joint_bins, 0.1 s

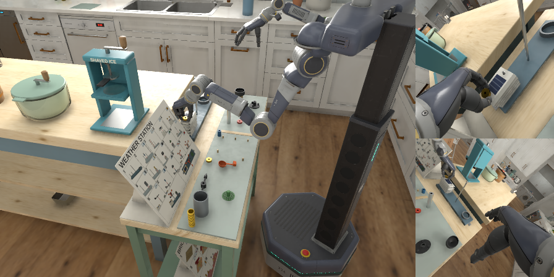R joints 41 74 -64 81 86 -68 -22, 584 -116 1118, 10 14 -98, 57 80 17, 96, tips 15 -12 123, 21 106 124, 4 106 125, -13 107 122, -28 104 102. L joints 43 30 -24 82 20 -74 -10, 552 381 918, -2 -3 -100, -99 -13 3, 17, tips 16 -32 124, 23 -63 125, 6 -64 125, -10 -43 56, -22 -42 51. Torso joints 658. Base. Camera -356 1167 1705, 56 -57 -61, -73 -69 -2

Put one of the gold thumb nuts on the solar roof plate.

128 128 128 128 128 128 128 255 128 128 128 128 128 128 128 128 128 128 128 128 128 128 128 131 140 127 109 155 118 82 6 128 128 128 128 128 128 128 128 128 128 128 128 128 128 128 128 128 128 128
